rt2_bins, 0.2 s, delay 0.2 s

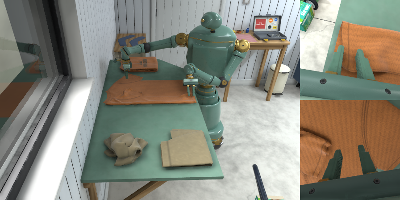R 456 -604 92, 1 -1 -100, -86 -50 0, 32. L 469 -69 29, 68 25 -69, 34 -94 0, 25. Base. Camera 2091 143 1039, -79 -26 -55, -32 95 0

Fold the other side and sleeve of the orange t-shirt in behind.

0 128 128 128 128 128 128 180 128 128 128 128 128 128 198 124 127 128
